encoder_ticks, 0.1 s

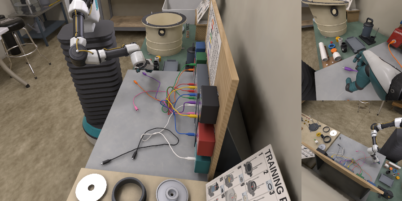R joints -13 53 110 89 -61 -12, 336 -286 845, -29 45 -85, 87 49 -4, 37, tips 14 11 112, 15 83 114, 6 43 74, -10 41 66, -21 40 59. Torso joints 379. Base. Camera 306 -1494 1583, 4 77 -64, 99 -10 -5
1904,2653,3303,3058,1349,1914,37,14,11,112,15,83,114,6,43,74,-10,41,66,-21,40,59,379,0,0,2048

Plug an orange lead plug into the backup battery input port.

1985,2702,3196,3204,1185,1740,37,14,11,112,15,83,113,6,43,74,-10,41,65,-21,40,59,379,0,0,2048
